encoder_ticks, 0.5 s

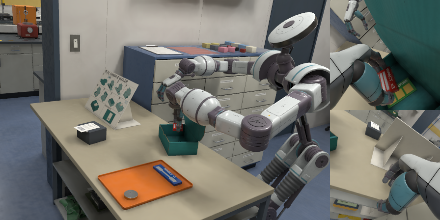R joints 49 79 -25 119 66 -56 22, 646 -410 139, 6 2 -100, 96 26 6, 50, tips 21 23 153, 30 93 155, 6 94 154. L joints 97 37 -74 100 104 -69 -41, 650 2 122, -7 -1 -100, 14 99 -2, 68, tips 21 -16 153, 34 -105 155, 9 -106 154. Torso joints 461. Base. Camera 1008 1533 759, -17 -93 -33, -99 15 9
2601,2942,1765,3403,2801,1410,2301,50,21,23,153,30,93,155,6,94,154,3148,2474,1205,3183,3226,1258,1585,68,21,-16,153,34,-105,155,9,-106,154,461,0,0,2048

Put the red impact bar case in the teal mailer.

2601,2943,1766,3404,2802,1410,2302,50,22,23,153,29,93,155,6,94,154,3112,2475,1186,3177,3201,1290,1562,54,24,-56,144,33,-85,153,8,-85,151,461,0,0,2048
